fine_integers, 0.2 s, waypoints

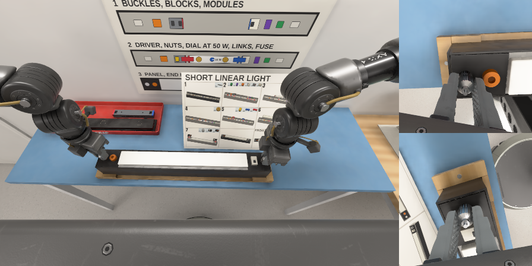R 364 -222 961, 0 0 -100, -99 10 0, 19. L 378 334 962, 0 0 -100, -29 -96 0, 19. Base. Head 0 57. Camera 120 0 1499, 54 0 -84, 0 -100 0
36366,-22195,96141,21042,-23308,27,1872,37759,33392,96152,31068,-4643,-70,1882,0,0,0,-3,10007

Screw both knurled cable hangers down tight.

36382,-22189,96129,17249,-26234,22,1056,37774,33397,96136,30045,-9186,-72,1059,24,1,1,3,10004
